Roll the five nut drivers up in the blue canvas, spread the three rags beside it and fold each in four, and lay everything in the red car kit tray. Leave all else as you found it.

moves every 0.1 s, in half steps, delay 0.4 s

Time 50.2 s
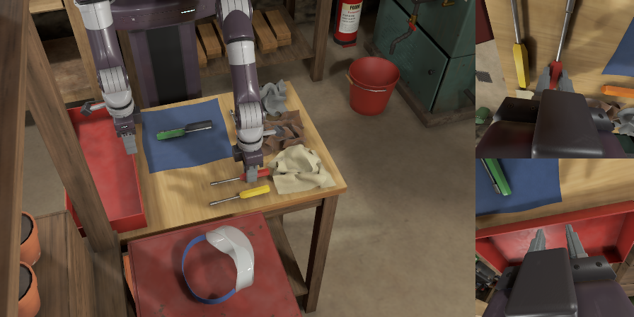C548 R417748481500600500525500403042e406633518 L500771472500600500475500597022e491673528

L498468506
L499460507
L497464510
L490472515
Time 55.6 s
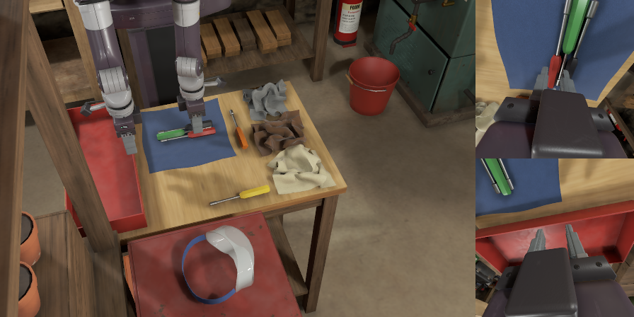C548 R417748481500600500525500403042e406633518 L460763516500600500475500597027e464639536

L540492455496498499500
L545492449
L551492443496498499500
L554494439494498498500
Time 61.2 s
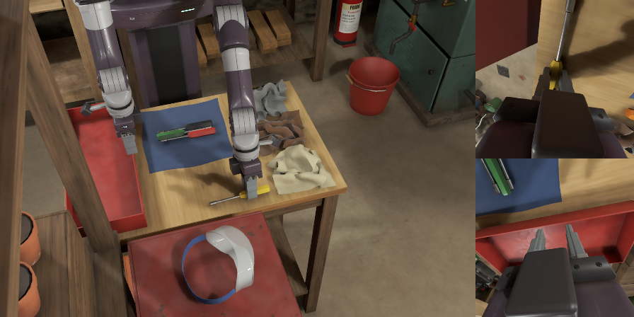C548 R417748481500600500525500403042e406633518 L500771457506598480470521593021e488682529

L482478537
L473482548500502500500
L464484558
L455486569
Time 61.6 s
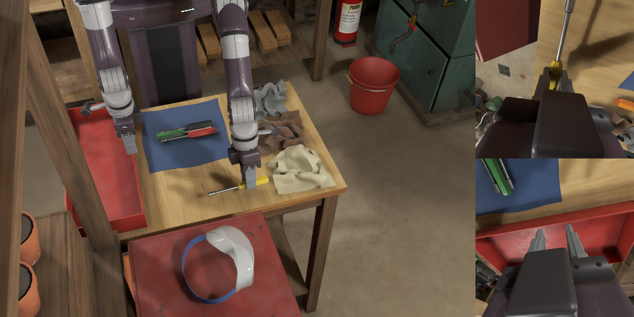C548 R417748481500600500525500403042e406633518 L499764460506598480470521593021e488668527

L448488574502504501500
L445490577
L445492577503504500500
L448494574
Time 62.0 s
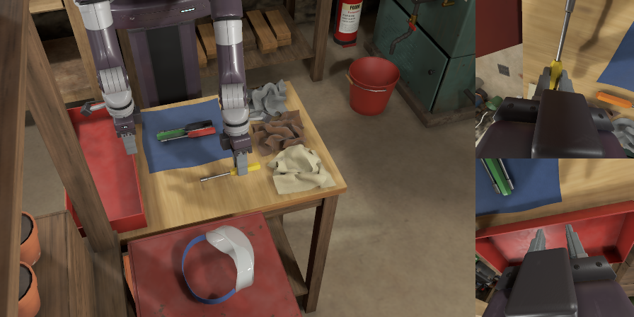C548 R417748481500600500525500403042e406633518 L492760470506598479471522593021e485655529

L452496572500502500500
L454500573500502500500
L452502575
L451504576
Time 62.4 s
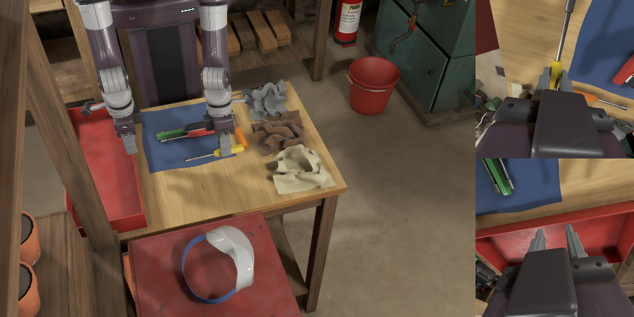C548 R417748481500600500525500403042e406633518 L481759486506598480473521594021e478643533

L450508581500502500500
L454508576
L458508569
L466508553503502500500
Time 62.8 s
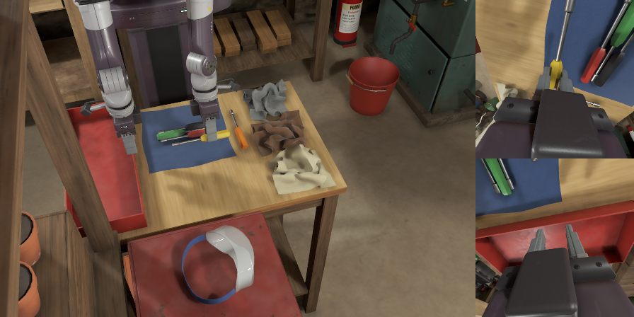C548 R417748481500600500525500403042e406633518 L471759502505598479474521594021e471640541

L477506536
L489502519
hold
hold
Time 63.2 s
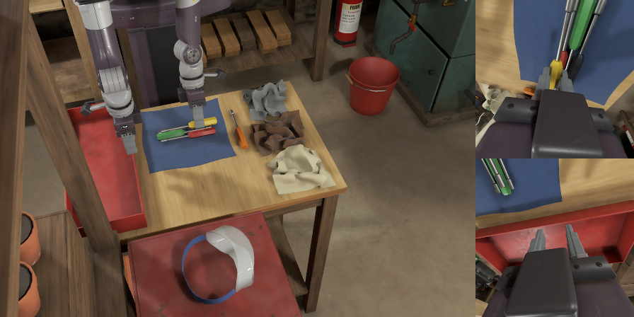C548 R417748481500600500525500403042e406633518 L461761517505598479475522594021e465641555

hold
hold
hold
hold
hold
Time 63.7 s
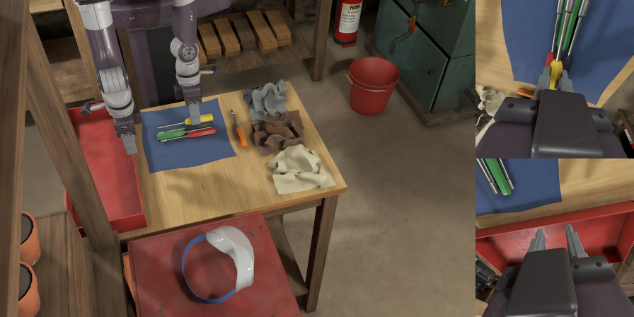C548 R417748481500600500525500403042e406633518 L459761520505598480476521595021e463641558

L502504501
L502508501
L502512501
L500514503
L499512502
L499508502
hold
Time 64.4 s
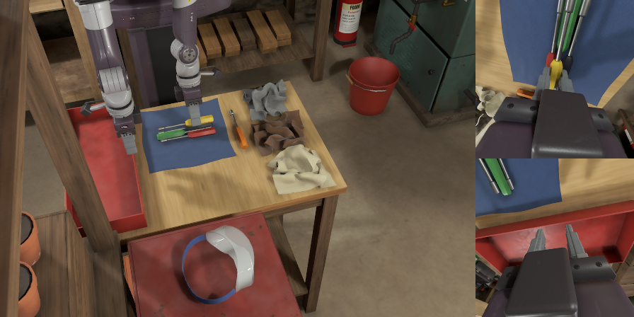C548 R417748481500600500525500403042e406633518 L459763520505598480476521595021e463642558

hold
hold
hold
hold
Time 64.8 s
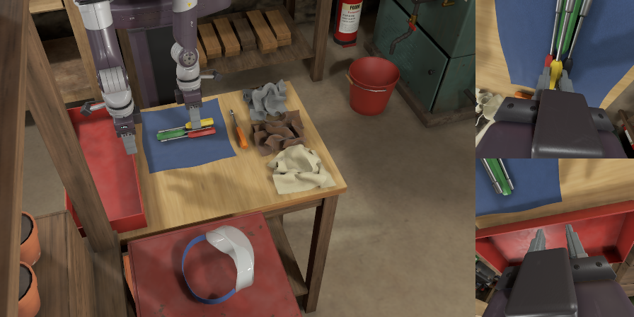C548 R417748481500600500525500403042e406633518 L459765520505598480476521595021e463645558

L502498501499500502507
hold
L500498503500500500510
L499498502500500500505
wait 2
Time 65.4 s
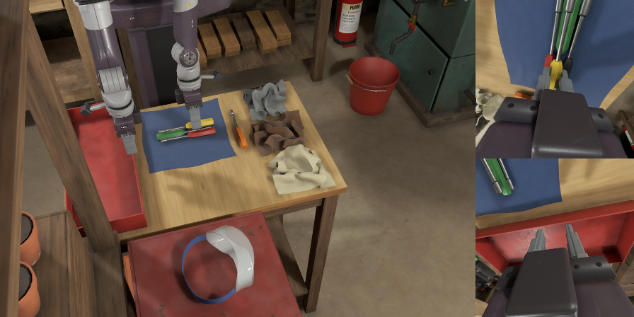C548 R417748481500600500525500403042e406633518 L459765520505598480476521595021e463645558

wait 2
L500484506
L499468510
L498464509
L499468507500498500503
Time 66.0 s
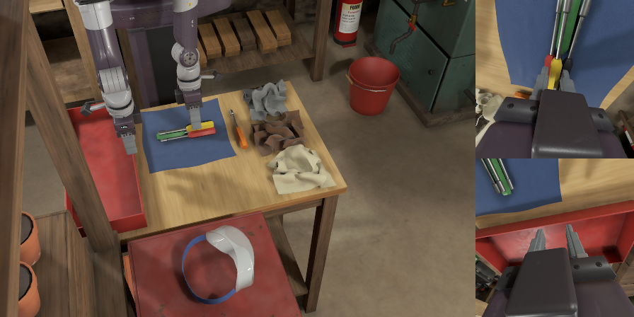C548 R417748481500600500525500403042e406633518 L459765520505598480476521595026e463645558

L502476504
L506486502500496500500
L513492500502490501500
L517492499503484503500
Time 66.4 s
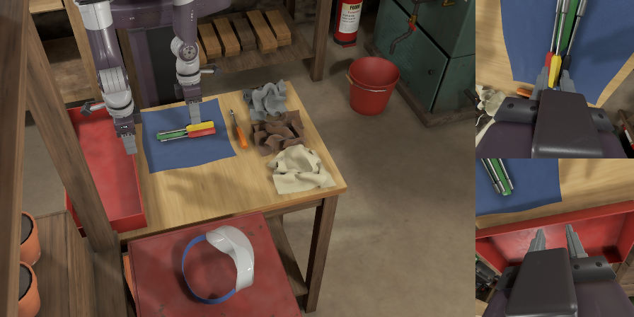C548 R417748481500600500525500403042e406633518 L459760521505598480476521595026e464640559

L521492500503480505500
L524494499503476505500
L528494498503474505500
L531494497505472507500
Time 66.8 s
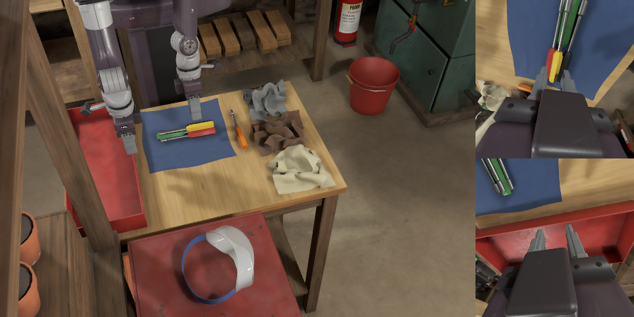C548 R417748481500600500525500403042e406633518 L460757521505598480472520594029e464637559

L533496499505468507500
L532496496505466507500
L532496496505466504500
L534496497505466504503
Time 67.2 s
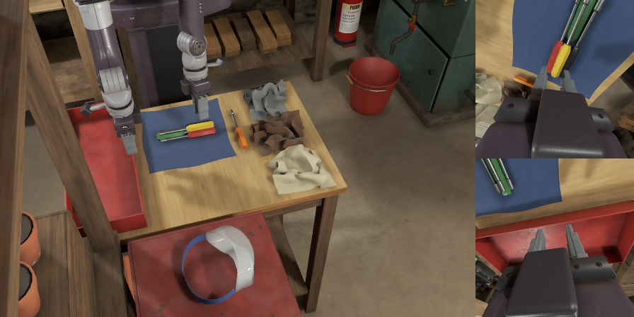C548 R417748481500600500525500403042e406633518 L465756520504599484455517588029e467634555

L532496496505466504500
L529496496505468504500
L527498496505468504500
L524498497503470503500
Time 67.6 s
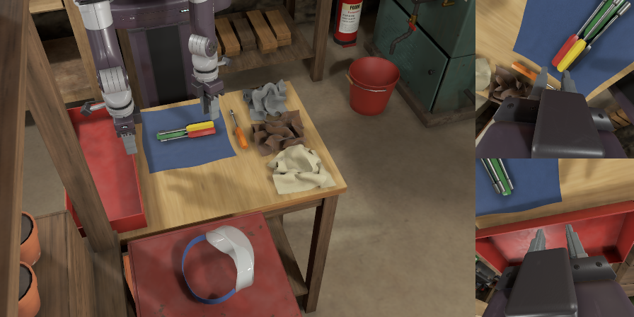C548 R417748481500600500525500403042e406633518 L472755519503599488435511575029e472632548

L522498495503472503500
L519500496503472503500
L519502496502470501500
L518502494502468501500
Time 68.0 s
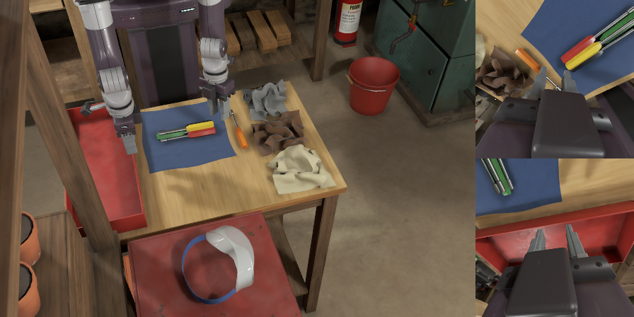C548 R417748481500600500525500403042e406633518 L478754518502600492418506557032e477631544

L518502494503468503500
L519504493502468501500
L519506496502466501500
L518506494502466501500
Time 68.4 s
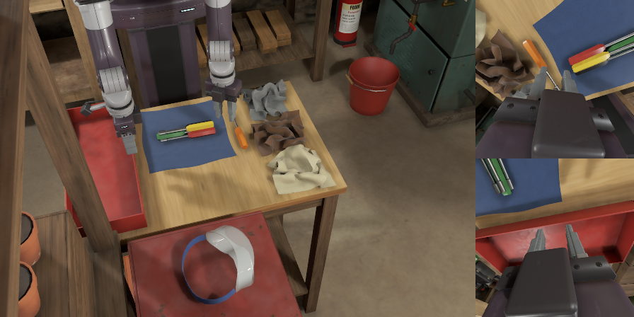C548 R417748481500600500525500403042e406633518 L483755517502600495407503538032e481632543

L517506496502468501500
L517504496502470501500
L514504496502472501500
L513506498502474501500
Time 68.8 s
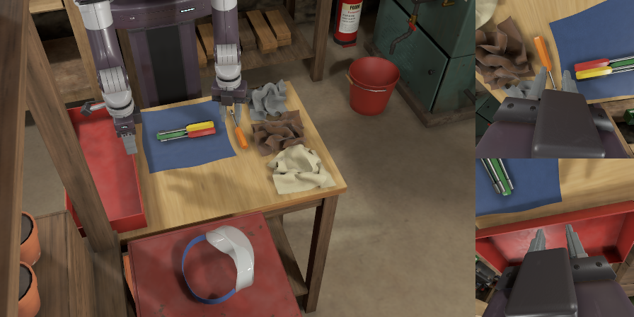C548 R417748481500600500525500403042e406633518 L487756515501600497401501514032e484634542

L511504496502478501500
L508502496500480500500
L507502498500484500500
L506502500500490500500
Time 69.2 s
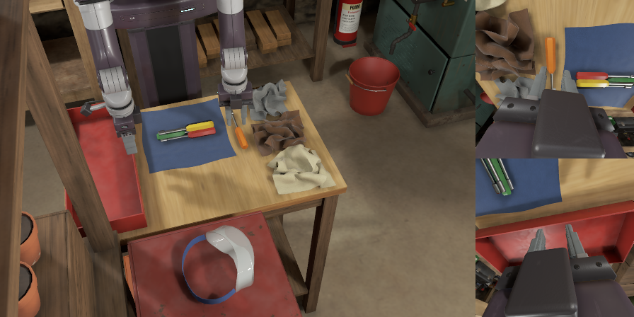C548 R417748481500600500525500403042e406633518 L490758514500600499400500490032e487636540

hold
hold
hold
L499508502
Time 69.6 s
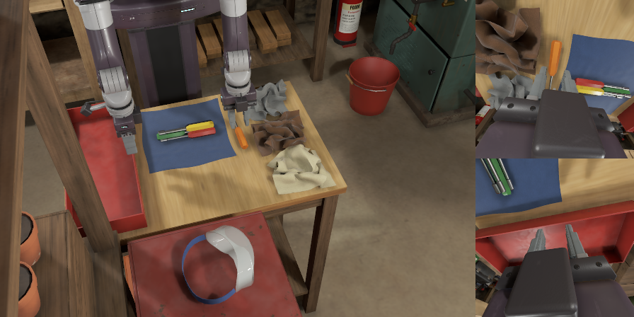C548 R417748481500600500525500403042e406633518 L493759513500600500403500475032e488637540

L499518502
L499528504
L499534504
L500536503
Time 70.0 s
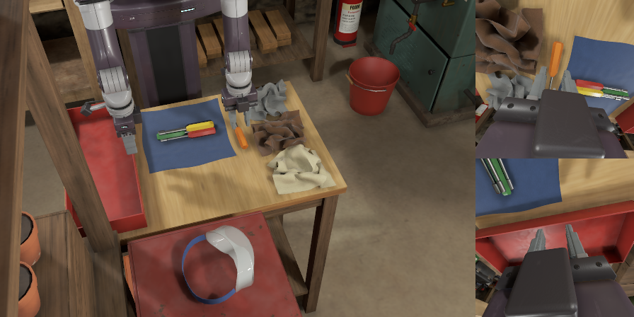C548 R417748481500600500525500403042e406633518 L493759513500600500404500474032e488638540

L500534503
L500526503
L500518503
L499510502
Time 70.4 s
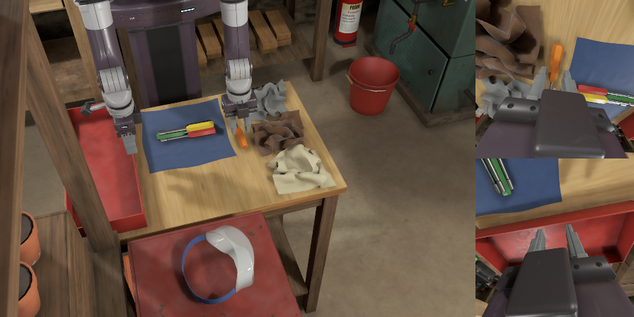C548 R417748481500600500525500403042e406633518 L493766513500600500403500474032e489643538

L499502502
hold
hold
L500498503500500500495
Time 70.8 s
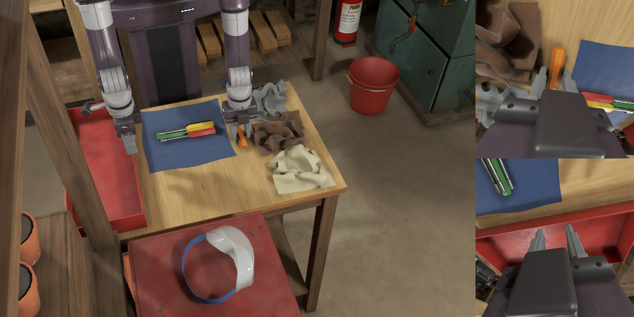C548 R417748481500600500525500403042e406633518 L493771513500600500403500474032e489648537

hold
L500498503500500500495
hold
L499498502500500500495
hold
